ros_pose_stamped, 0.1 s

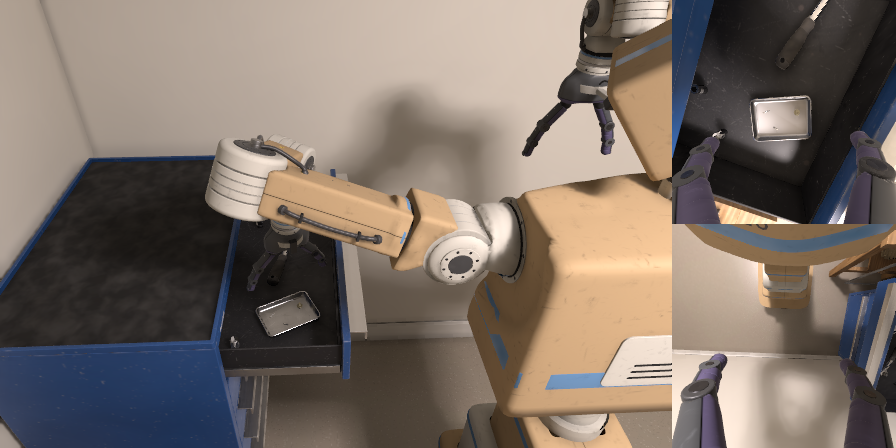R 284 4 419, 0 0 -100, 0 100 0, 126, tips 0 -74 146, 0 74 147. L 271 535 132, 11 5 -99, 41 -91 0, 126, tips 0 83 141, 0 -82 142. Camera -475 471 849, 79 -4 -61, -5 -100 0
right_pose: {position: {x: 0.2838, y: 0.0041, z: 0.4193}, orientation: {x: 0.000, y: -1.000, z: 0.001, w: 0.000}}
right_gripper: {position: 0.1261}
right_thumb: {thumb_x: 0.0000, thumb_y: -0.0744, thumb_z: 0.1461}
right_index: {index_x: 0.0000, index_y: 0.0736, index_z: 0.1467}
left_pose: {position: {x: 0.2714, y: 0.5353, z: 0.1323}, orientation: {x: -0.976, y: -0.209, z: -0.057, w: 0.013}}
left_gripper: {position: 0.1261}
left_thumb: {thumb_x: 0.0000, thumb_y: 0.0831, thumb_z: 0.1414}
left_index: {index_x: 0.0000, index_y: -0.0820, index_z: 0.1419}

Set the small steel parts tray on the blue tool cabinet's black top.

right_pose: {position: {x: 0.2838, y: 0.0042, z: 0.4192}, orientation: {x: 0.000, y: -1.000, z: 0.001, w: 0.000}}
left_pose: {position: {x: 0.2681, y: 0.5438, z: 0.1054}, orientation: {x: -0.974, y: -0.217, z: -0.061, w: 0.016}}
left_thumb: {thumb_x: 0.0000, thumb_y: 0.0830, thumb_z: 0.1414}
left_index: {index_x: 0.0000, index_y: -0.0825, index_z: 0.1417}
